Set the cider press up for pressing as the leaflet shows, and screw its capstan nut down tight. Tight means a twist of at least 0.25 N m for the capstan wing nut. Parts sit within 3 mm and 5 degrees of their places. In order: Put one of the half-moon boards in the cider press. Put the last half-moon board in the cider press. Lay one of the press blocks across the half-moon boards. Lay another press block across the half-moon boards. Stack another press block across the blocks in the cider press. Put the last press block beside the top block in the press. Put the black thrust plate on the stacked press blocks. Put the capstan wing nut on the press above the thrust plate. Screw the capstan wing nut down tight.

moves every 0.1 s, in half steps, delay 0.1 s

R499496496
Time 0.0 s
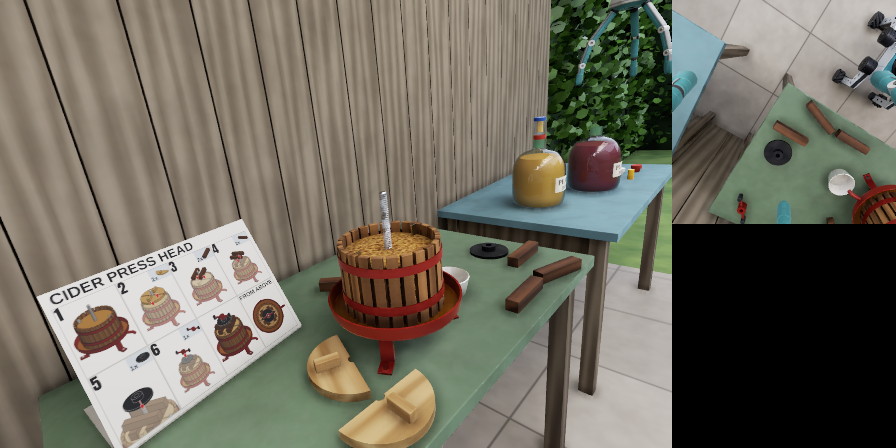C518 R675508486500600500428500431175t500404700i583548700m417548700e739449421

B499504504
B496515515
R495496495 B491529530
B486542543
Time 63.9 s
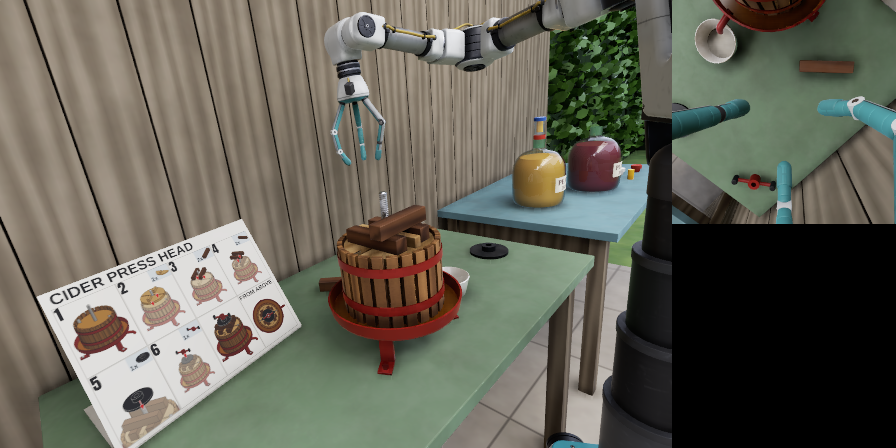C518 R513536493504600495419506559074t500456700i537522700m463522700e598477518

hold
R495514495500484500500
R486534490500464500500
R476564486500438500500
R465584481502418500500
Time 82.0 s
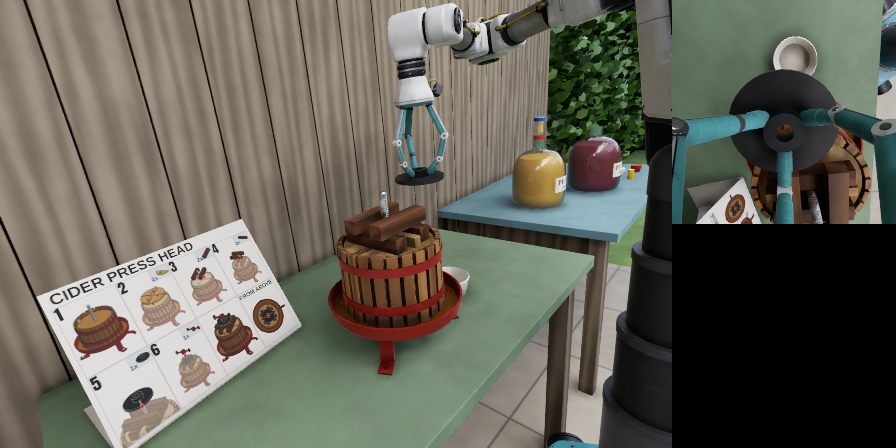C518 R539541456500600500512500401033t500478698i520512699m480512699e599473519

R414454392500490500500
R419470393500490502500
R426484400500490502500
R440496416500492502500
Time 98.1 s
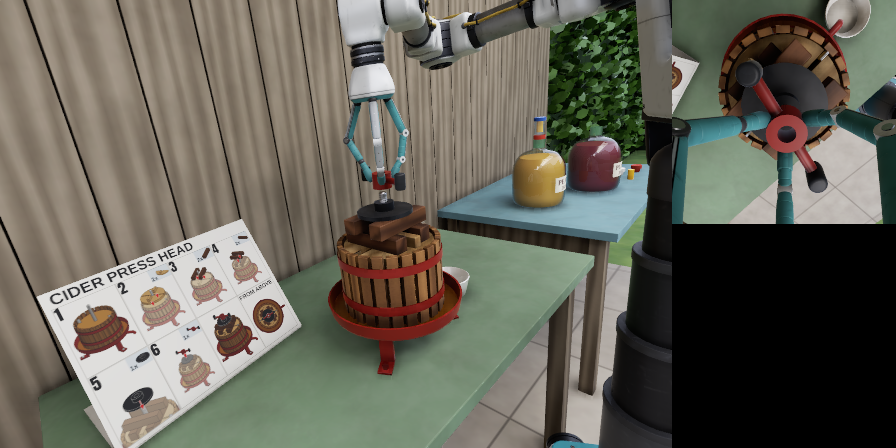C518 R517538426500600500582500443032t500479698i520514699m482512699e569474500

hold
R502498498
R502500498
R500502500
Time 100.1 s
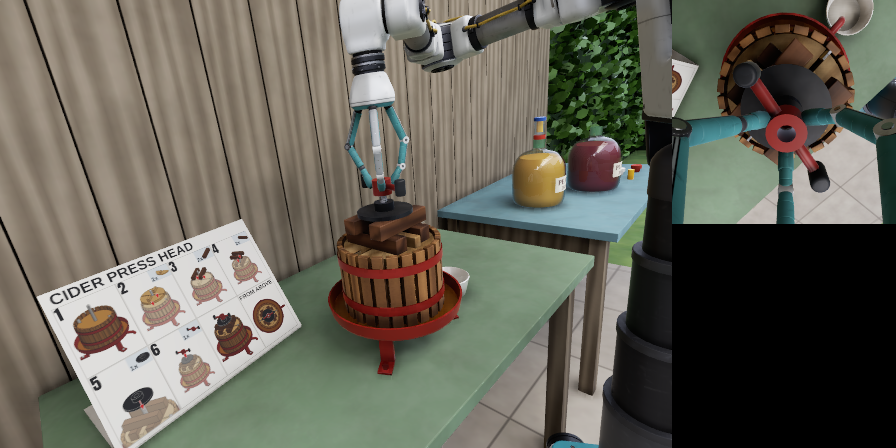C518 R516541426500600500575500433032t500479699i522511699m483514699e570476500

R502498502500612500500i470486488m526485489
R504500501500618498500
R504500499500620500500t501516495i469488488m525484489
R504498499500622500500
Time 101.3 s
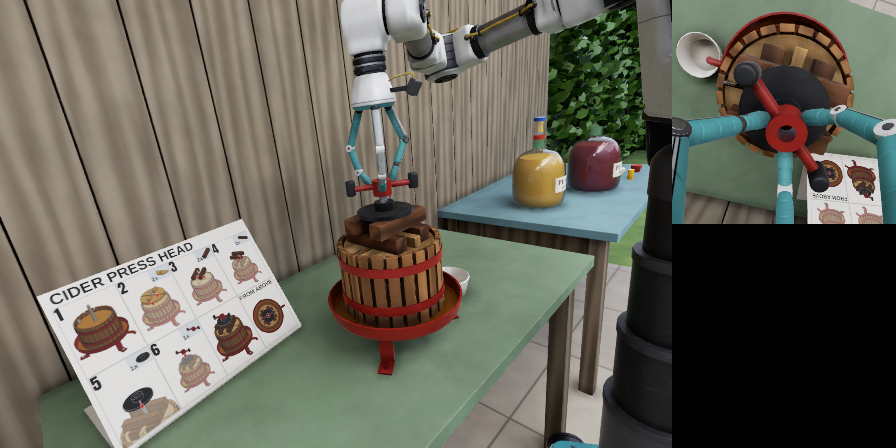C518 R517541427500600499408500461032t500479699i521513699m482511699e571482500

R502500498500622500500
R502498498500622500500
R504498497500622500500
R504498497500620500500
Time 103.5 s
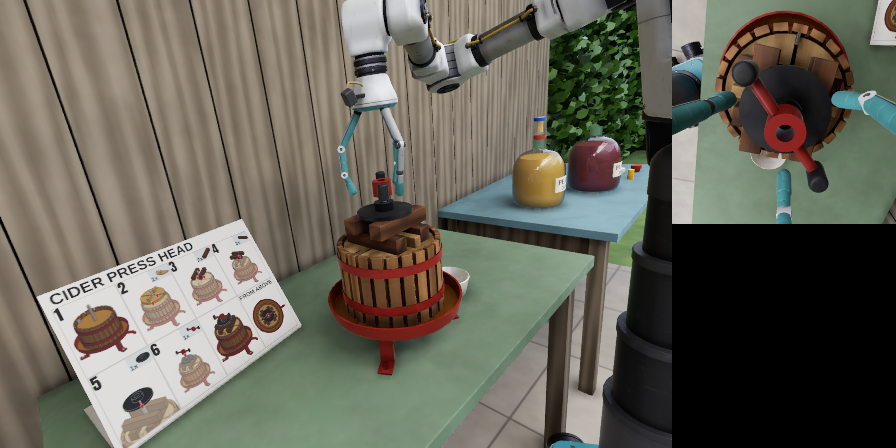C518 R517542427500600500460500591112t500437702i555532702m448530702e571489498

Rt500492500i509505499m490506499
Rt500493500i507504499m493505499
Rt500493500i505503500m494503500
Rt500494500i504502500m496503500
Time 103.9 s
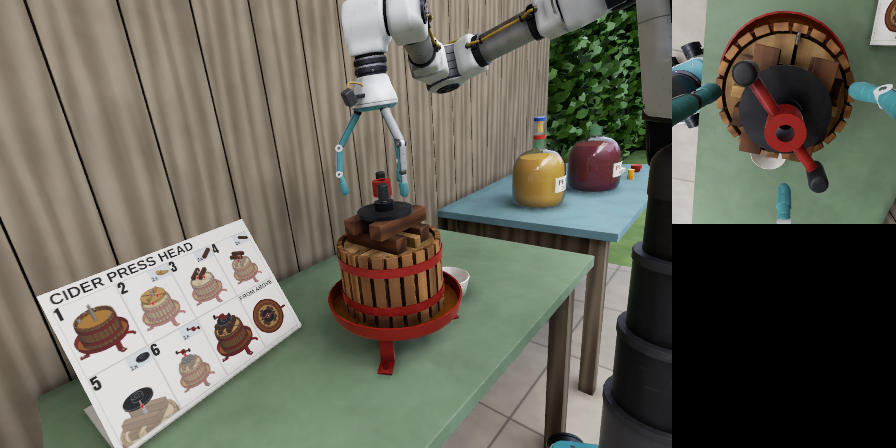C518 R517542427500600500460500591137t500426701i566538701m436537701e571489498

R497498492t500491498i507504499m492505499e498490502
R489502481t500488498i510506499m488507499e487476496
R477502467t500485499i513507499m486508499e476472488
R467502455e463480471
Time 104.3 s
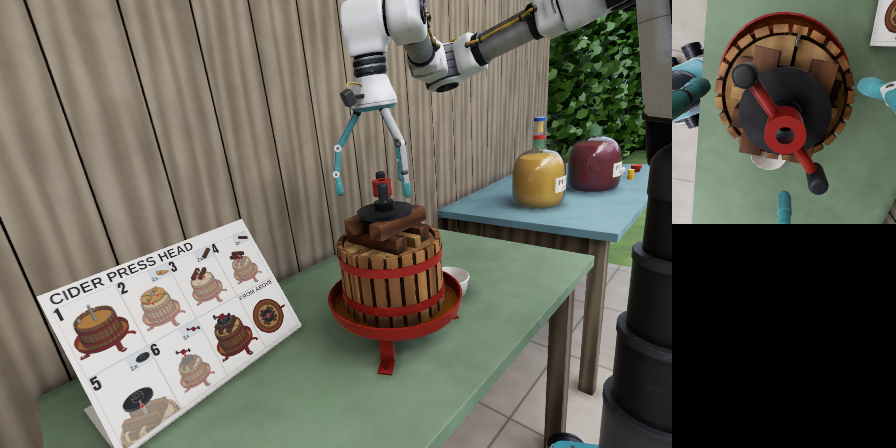C518 R516542426500600500460500591166t500411700i577545700m423545700e569486497

R464500449t500496500
R468498448
R482496450
R503496451
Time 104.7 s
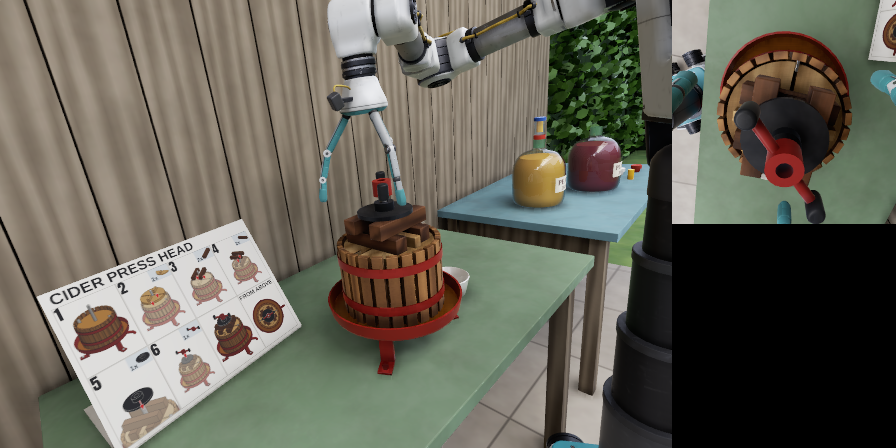C518 R511542418500600500460500591175t500404700i584548700m417548700e564485492

R515496443
R515498429e471482470
R500498423e461468459
R476498423e455472446
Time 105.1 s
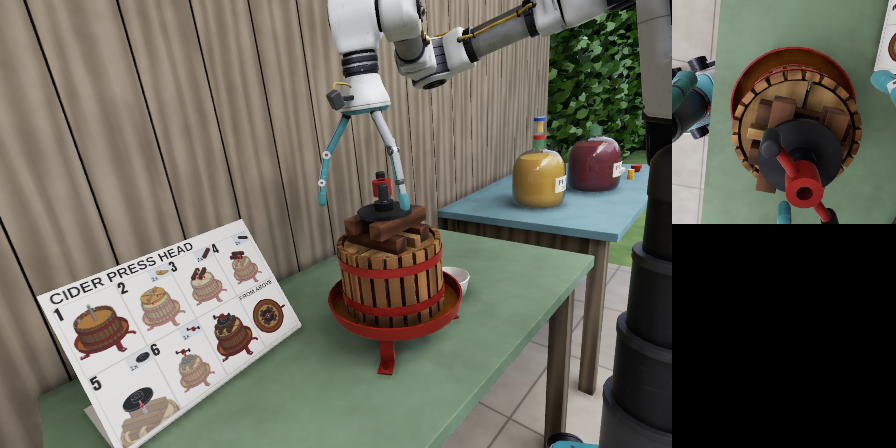C518 R512542409500600500460500591175t500404700i584548700m417548700e559484486

R452500437e459484444
R433500458
R423500488
R426498516
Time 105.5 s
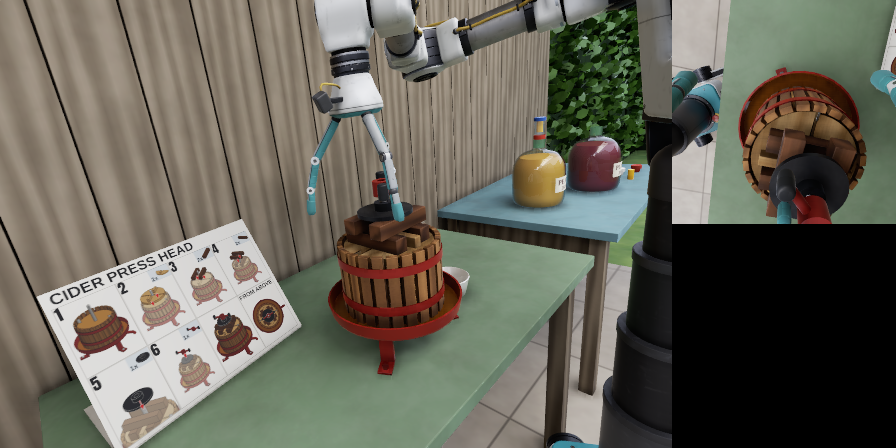C518 R504542398501600500460500591175t500404700i584548700m415548699e551480474

R436498542
R455498564m504501501
R483500575
R512500577m503502500
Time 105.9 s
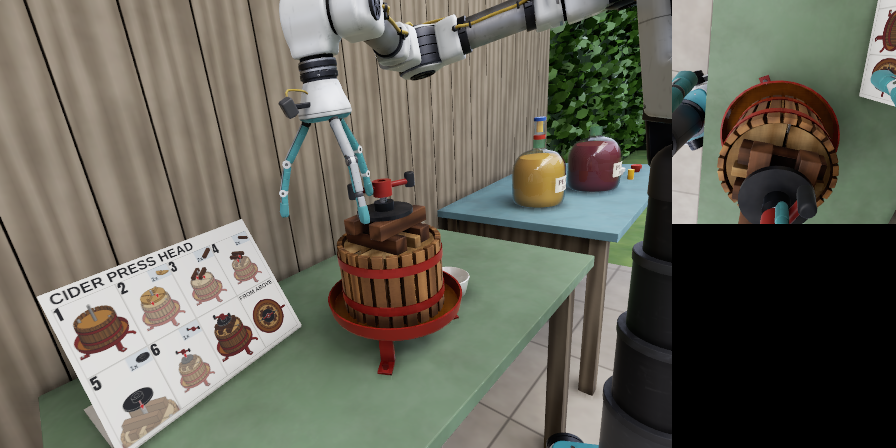C518 R494543405501600500460500592175t500404700i584548700m417546700e552479477

R541500567m501503500
R564500549m499503499
R576500523e540502552
R582500493m496502498
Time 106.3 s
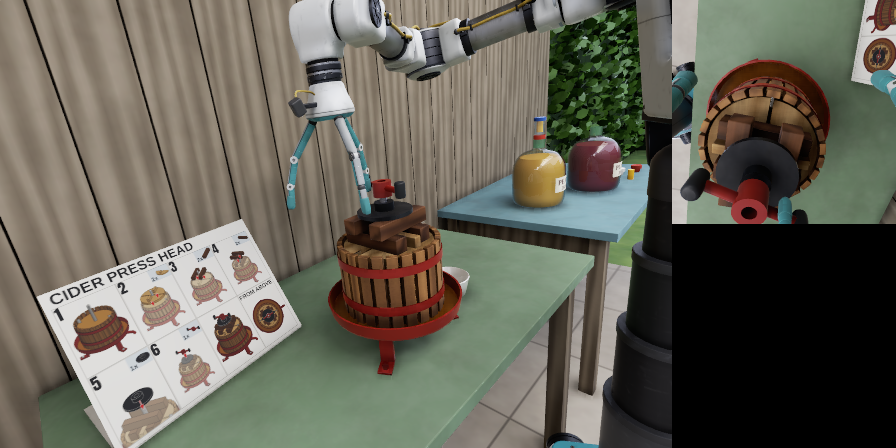C518 R498543415500600500460500592175t500404700i584548700m421548701e557480485

R573498464m495501498
R558500440m494500498
R532500422
R505500414m496498500
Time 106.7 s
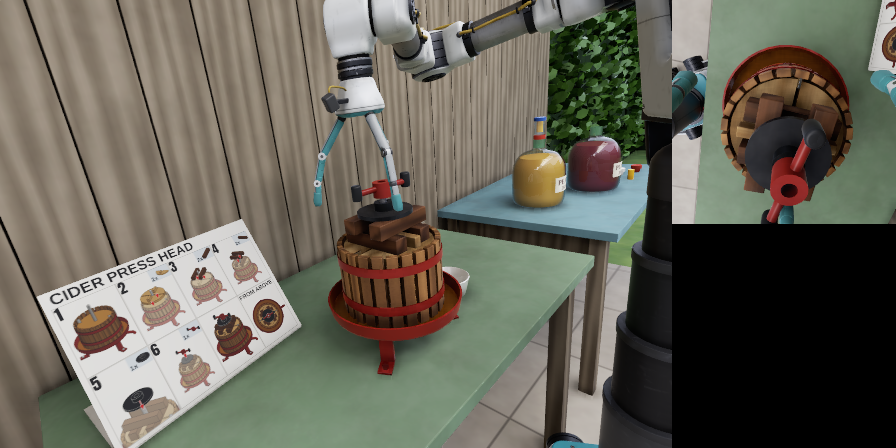C518 R510543413499600500459500591175t500404700i584548700m417551699e560481489

R476500421m498496501
R449500435
R431498460m503495502
R423498488m505496502
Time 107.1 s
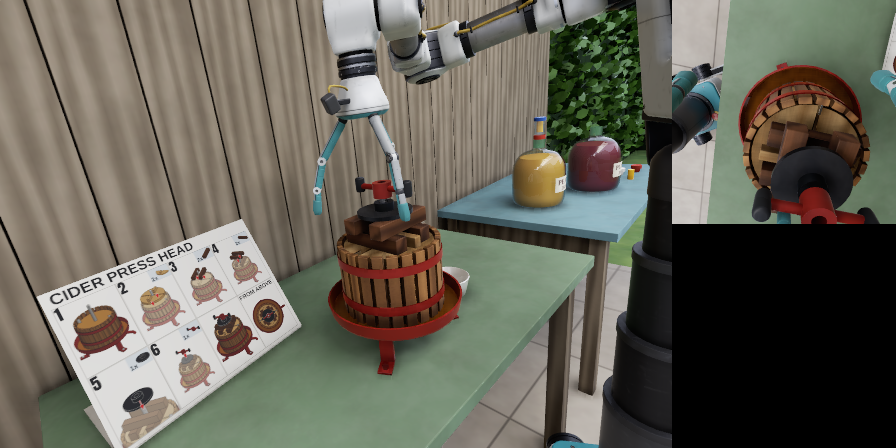C518 R507543399500600500459500591175t500404700i584548700m410550698e552481476

R426498518m507496503
R436500546m507498502e501484508
R459500565m507499502e512488526
R486500577m505502501
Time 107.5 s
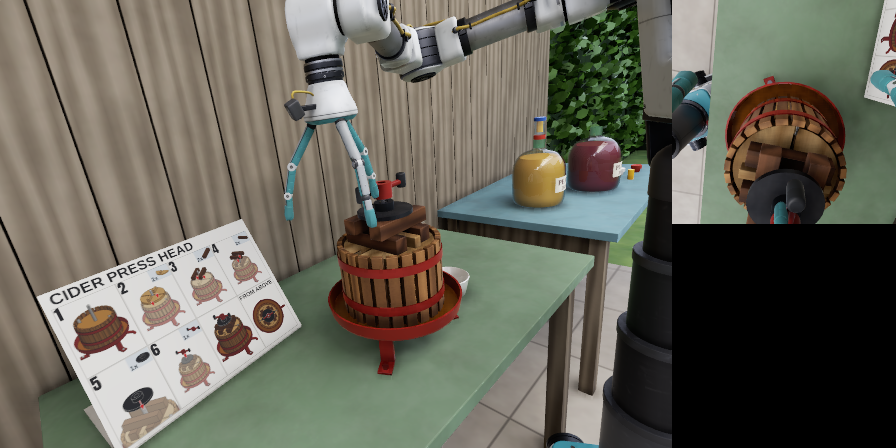C518 R496544400501600500460500592175t500404700i584548700m415545700e550480473

R516500576m503503500
R543498568m501504500
R564500547m499504499
R578500520m496505498
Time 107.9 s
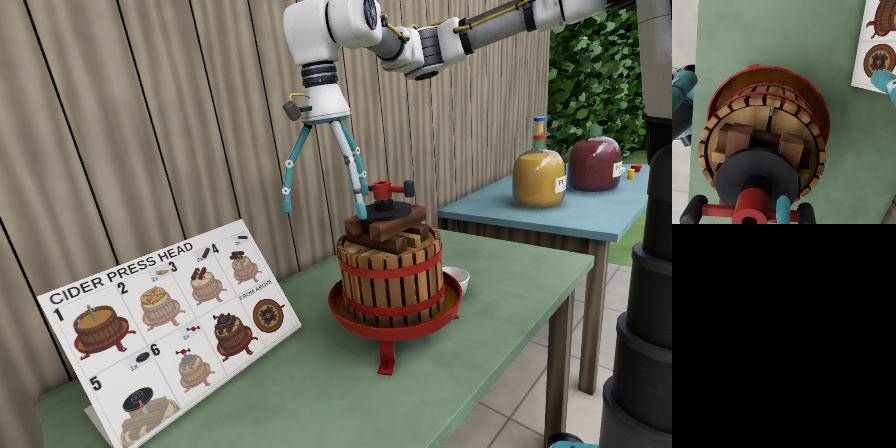C518 R497544414500600500460500592175t500404700i584548700m422545702e558480486

R579500490m495504498
R573500462m494503498
R555500439m494501498
R532500420m494499498e472502464
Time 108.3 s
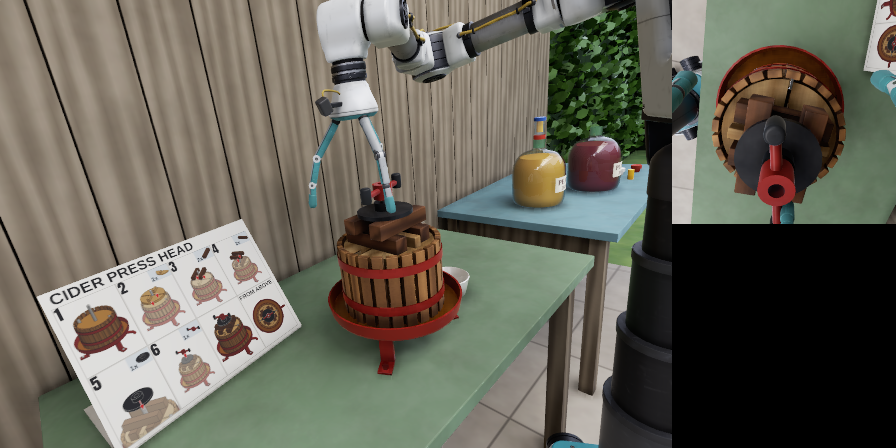C518 R508544415499600500459500591175t500404700i584548700m420551700e561482489

R501500417m495497499
R472498421m497496500
R454498438m500495501
R447498460
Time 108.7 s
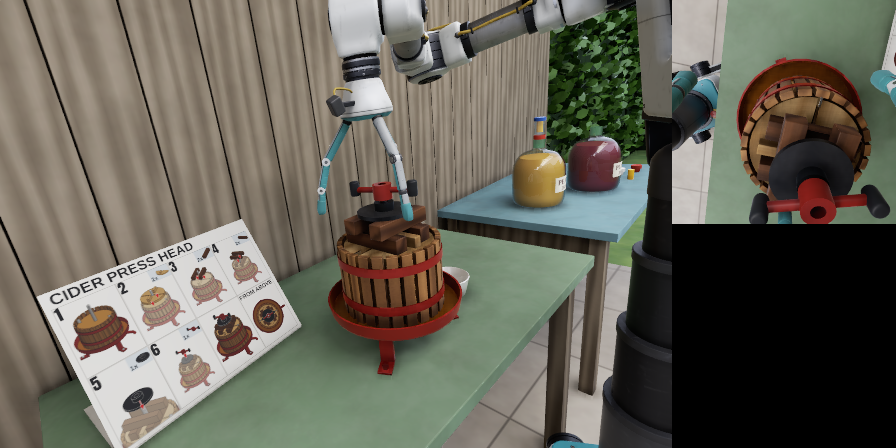C518 R510544401500600500459500591175t500404700i584548700m411551697e553482478

R456498480m504496502
Rm506497503
hold
Rm506499502
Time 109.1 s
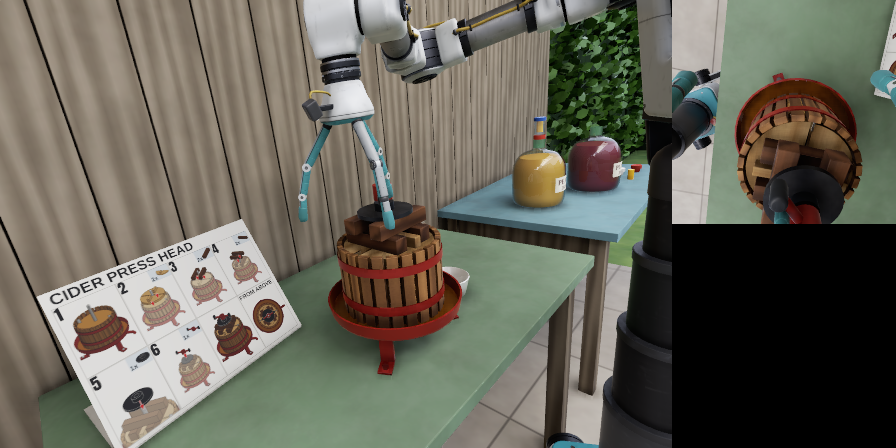C518 R503544397501600500460500592175t500404700i584548700m414547699e551481475

Rm505500501
Rm505501501
hold
Rm503501501
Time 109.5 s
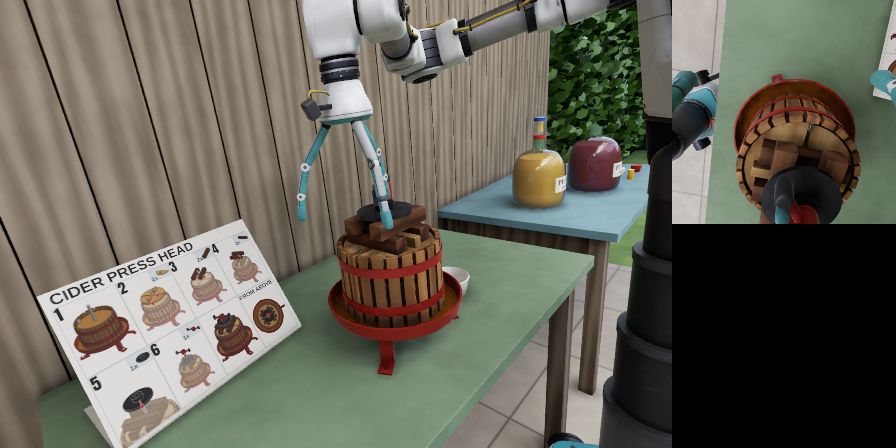C518 R503544397500600500460500592175t500404700i584548700m417547700e551481475

Rm503501501
R491500497
R476500500m502502500
R459500510
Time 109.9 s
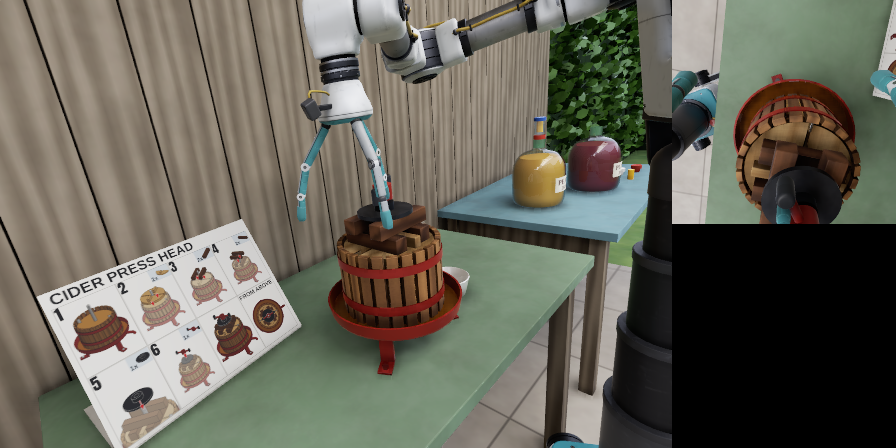C518 R503544397500600500460500592175t500404700i584548700m417547700e551481475

R448500530
R453500552
R470500569
R497498575e530494552
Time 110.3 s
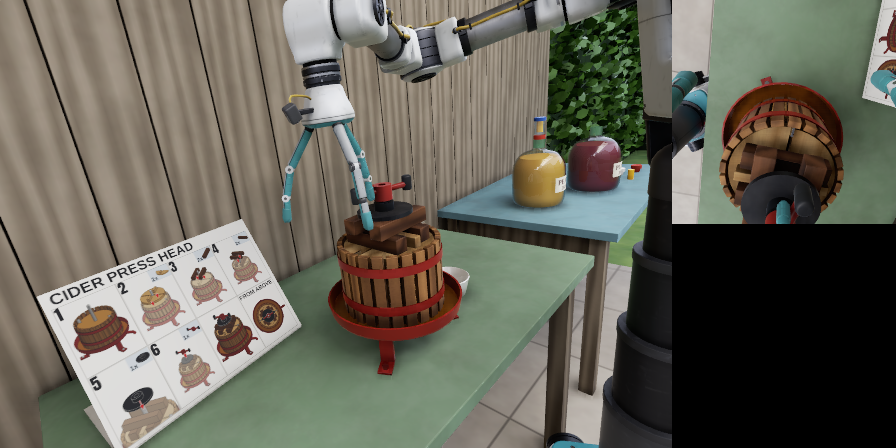C518 R494545403500600500460500592175t500404700i584548700m418547700e552481475

R526498575m500502500e538496561
R552498559m499503499e542498562
R571500538m497503499
R580502508m495503498
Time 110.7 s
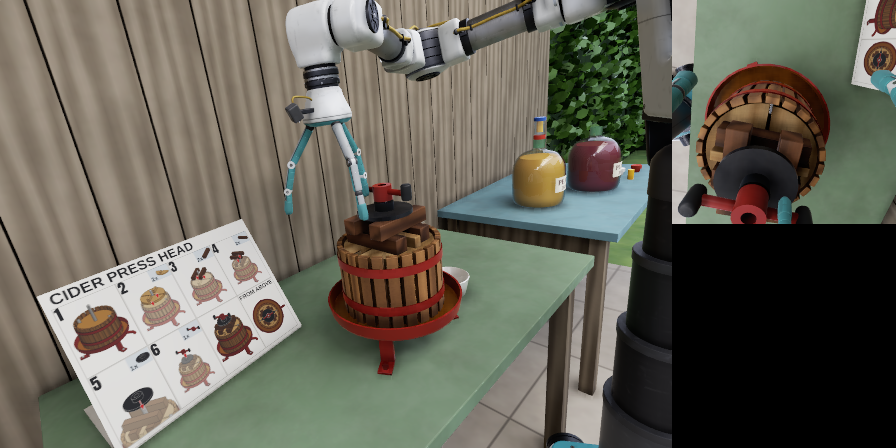C518 R498545415500600500460500592175t500404700i584548700m421548701e558480486

R580500480502500500500
R568500453m495501498
R548500432m495499499
R520500420m495498499
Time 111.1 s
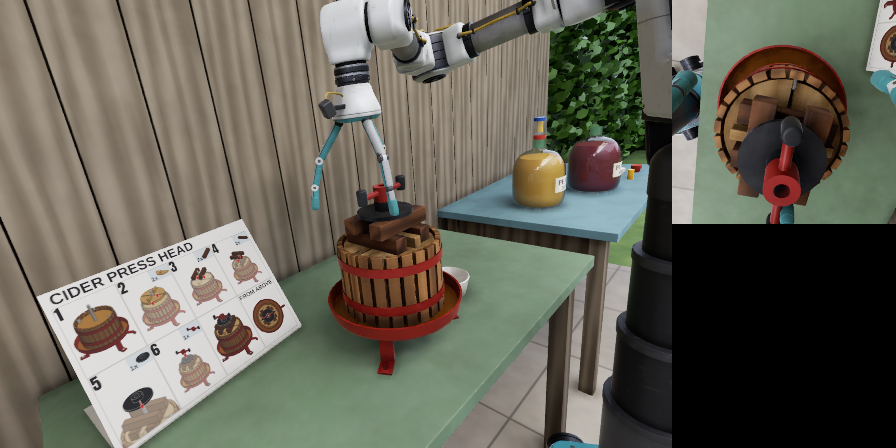C518 R509545414499600500459500591175t500404700i584548700m418551699e561482489

R493500418
R464500427m499496500
R443500444m501496501
R428498469m503495502e471488456
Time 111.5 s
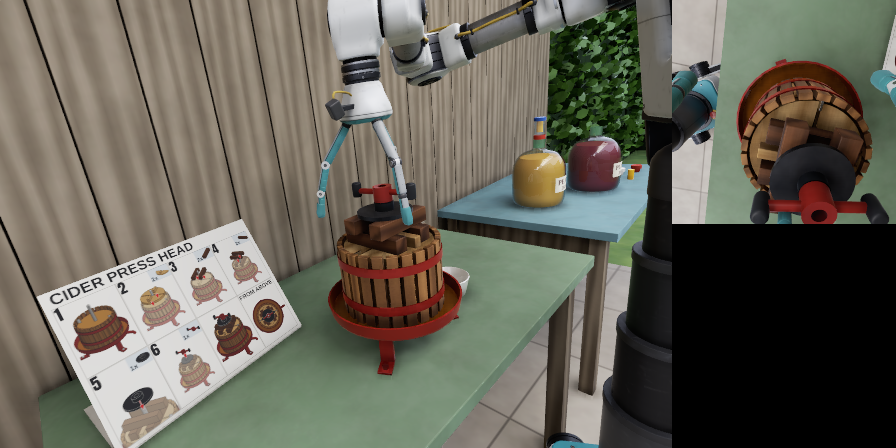C518 R509545400500600501459499591175t500404700i584548700m411551697e553483477

R423498498m505496503
R429498527m507497503
R443500551m507499502
R465500564m506500501
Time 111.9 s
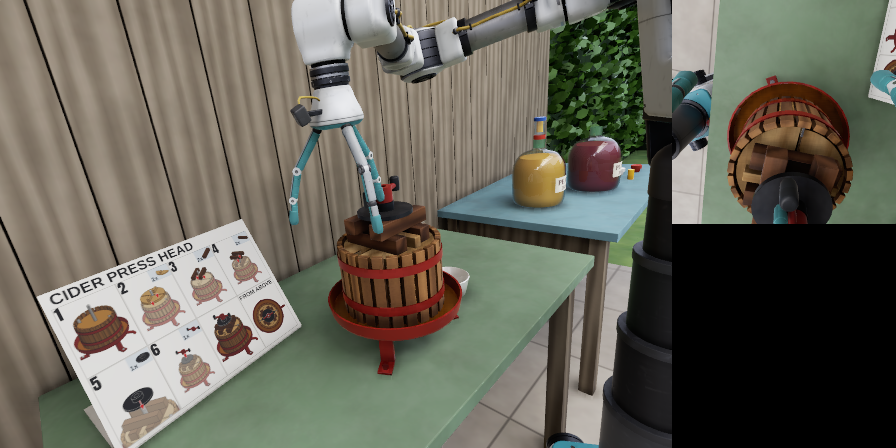C518 R498546399501600501460500592175t500404700i584548700m413546699e550481473

R487498563m505502501
R503498546m502504500
R506498525
Rm498504499
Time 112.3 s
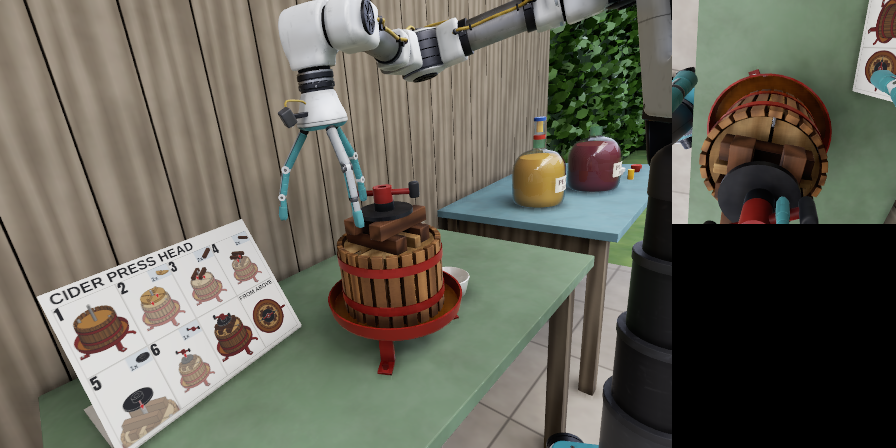C518 R493546410500600500460500592175t500404700i584548700m421546701e554481479

hold
Rm497503499
Rm496503498
Rm496503498
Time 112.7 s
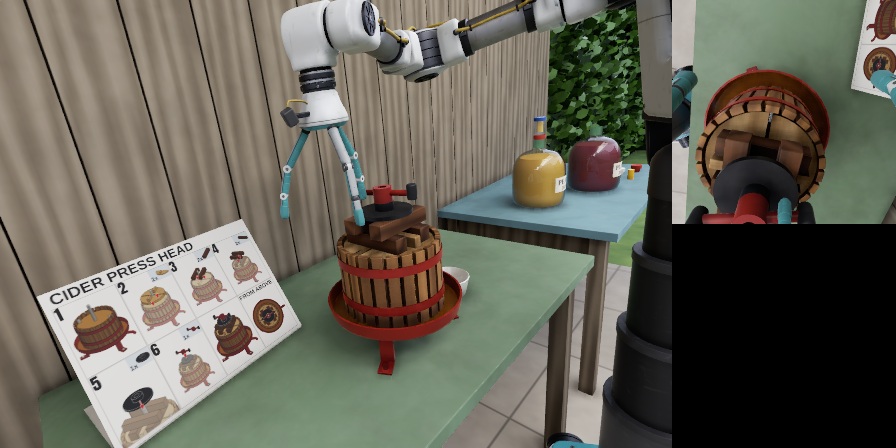C518 R493546410500600500460500592175t500404700i584548700m420548701e554481479

R504498501m496503498
R507496505m496502498
R509496509m496502498
R512496510
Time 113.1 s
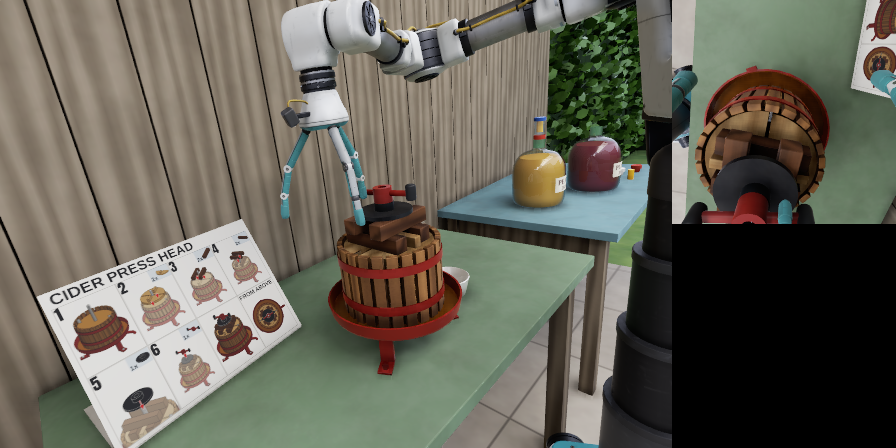C518 R494546411500600500460500591175t500404700i584548700m418549700e554481480

R512498510m495501499
R512498510m495501499
R511498508
R511498508
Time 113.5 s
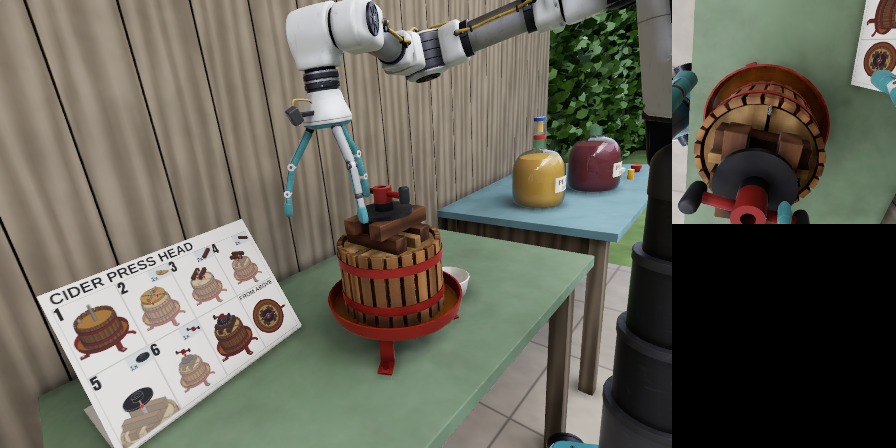C518 R495546413500600500460500591175t500404700i584548700m416549699e556481482

R513498508
R513498508m498501499
R515498506
R515498506
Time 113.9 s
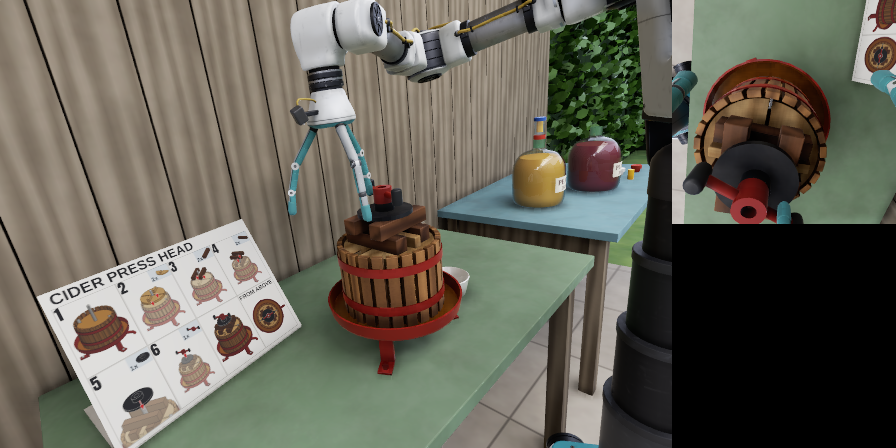C518 R497546415500600500460500591175t500404700i584548700m417548700e557481484

R515500504
R517500503
R517500503
R517500503m493501497
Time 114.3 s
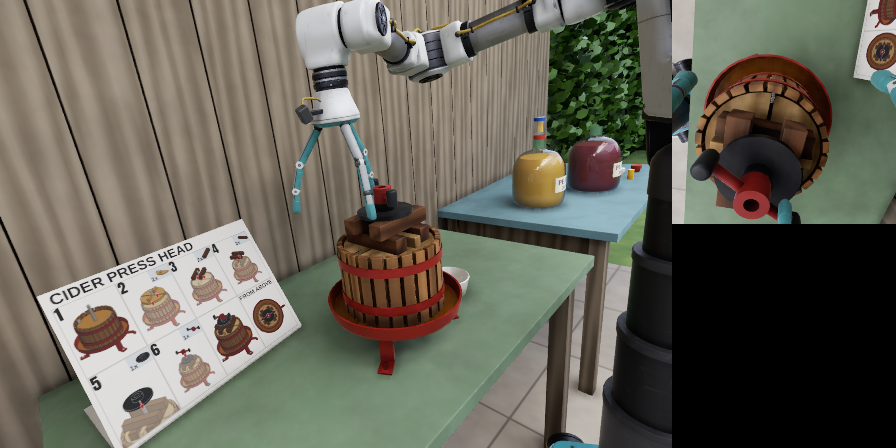C518 R499546416500600501459499591175t500404700i584548700m419548700e558481485

R519500503
R520500501m489502496
R520500499m486502496
R522502499m484502495e510500513
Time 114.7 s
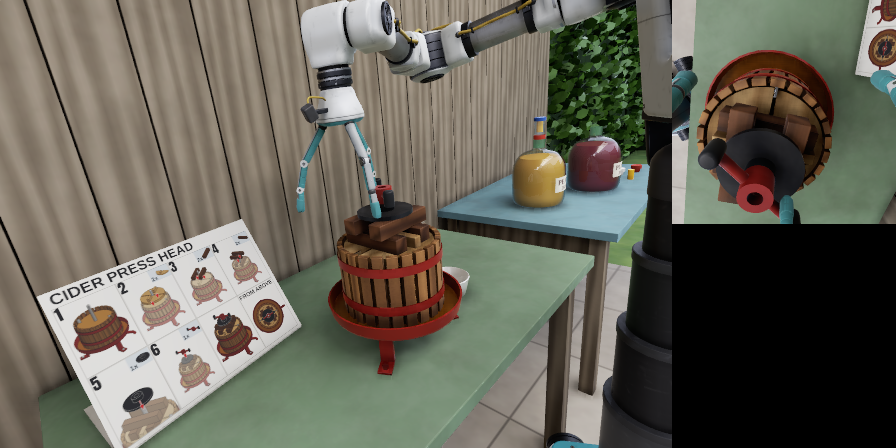C518 R501545417500600501459499591175t500404700i584548700m424548701e559481487

R522502499m482501494e510500513
R524502498m480501493e510500513
R524502496m477501493
R524502496m475501492
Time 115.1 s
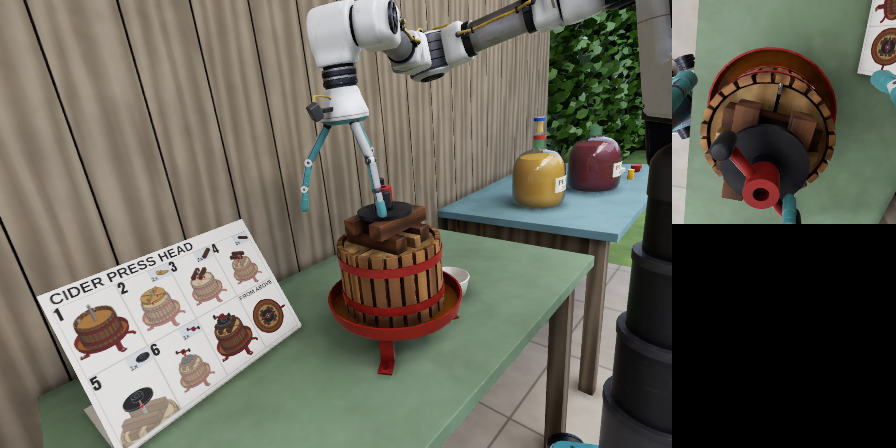C518 R503545417500600501458499591174t500404700i584548700m428550702e560481488

R502498500500502500500m472501491
R498500502m471501490
Rm469501490
Rm470500489
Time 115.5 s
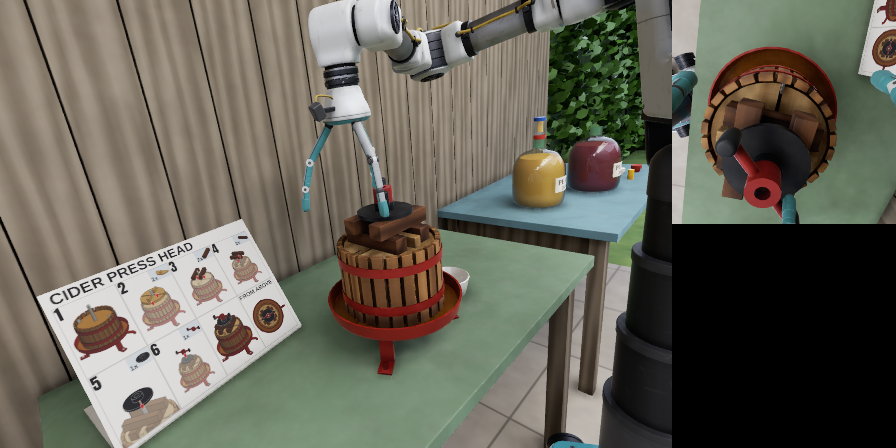C518 R503545416499600501457499590175t500404700i584548700m424549701e560481488

Rm470500489
R510500500500506498500
R508502501498508498500m470500488
R502504500497508496500m470500488
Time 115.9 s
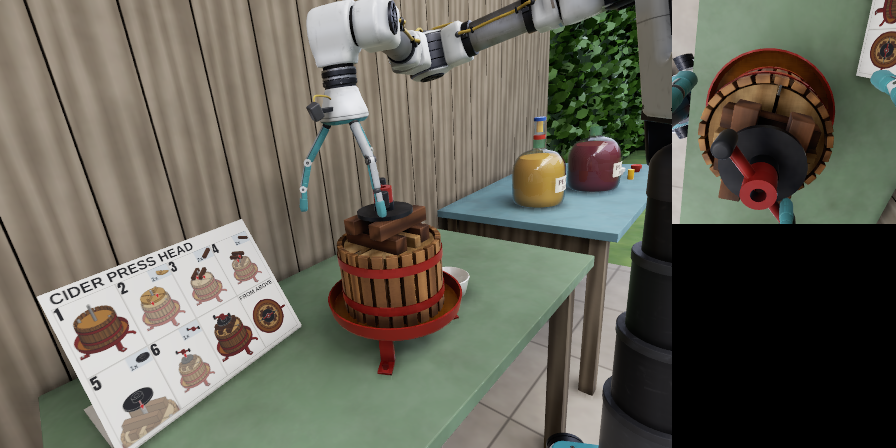C518 R502545416499600500457499590175t500404700i584548700m420549701e560481488

R495504497m469499488
R497494496m470500487
R502476498
R506450499
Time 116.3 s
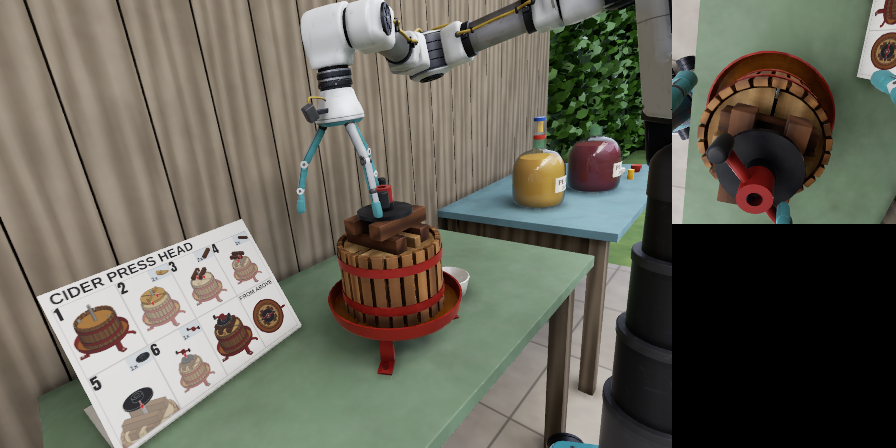C518 R500546416500600500457501590175t500404700i584548700m414548699e559481487

R508426497
R507410495502506498500m488499495
R499404496m515500507e487430496
R497410496m523500510e494420503
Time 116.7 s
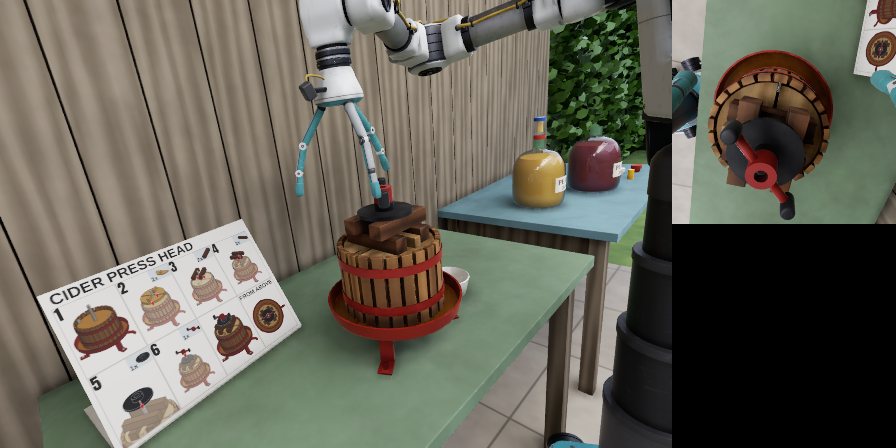C518 R501533417500600499459501591175t500404700i584548700m392549689e558473487

R499418496m520500508e494428499
R501438496
R501456496
hold
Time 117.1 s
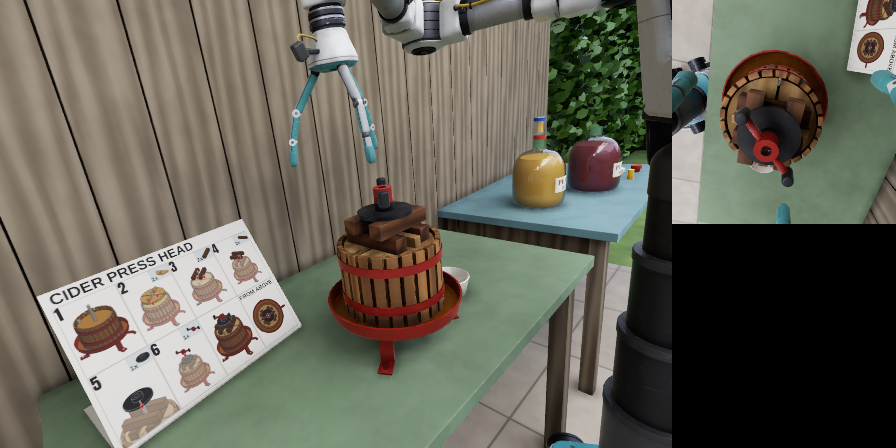C518 R501521417501600500460501592175t500404700i584548700m415549699e557464487

hold
R502494498
hold
hold
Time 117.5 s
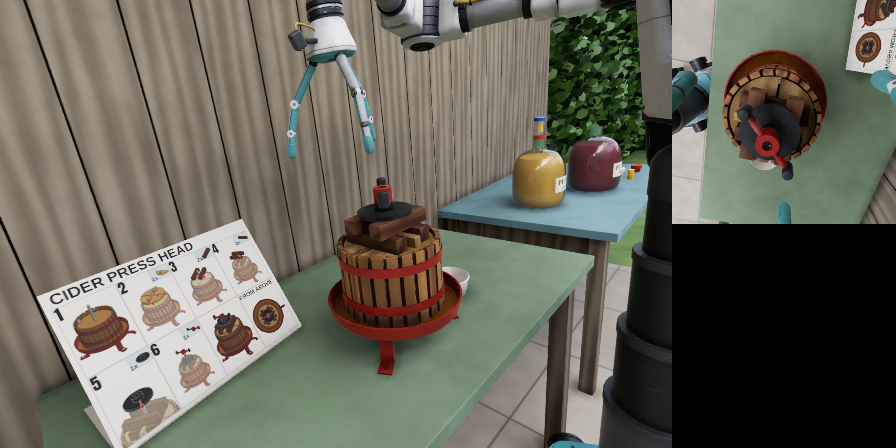C518 R501519417501600500460501592175t500404700i584548700m416549699e557463487

hold
hold
hold
hold
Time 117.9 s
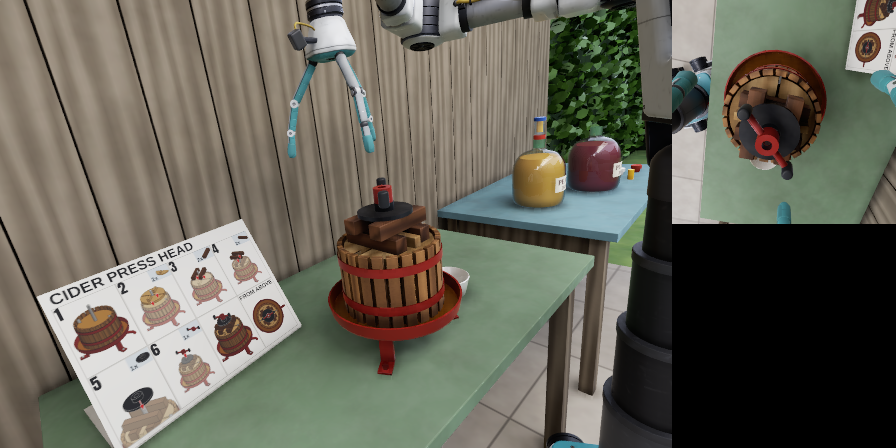C518 R501519417501600499460501592175t500404700i584548700m416549699e557463487

hold
hold
hold
hold
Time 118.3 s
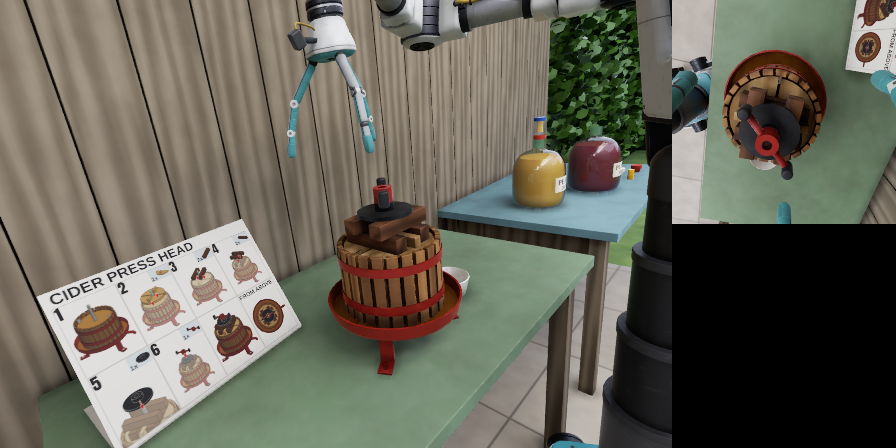C518 R501519417501600499460501592175t500404700i584548700m416549699e557463487

done
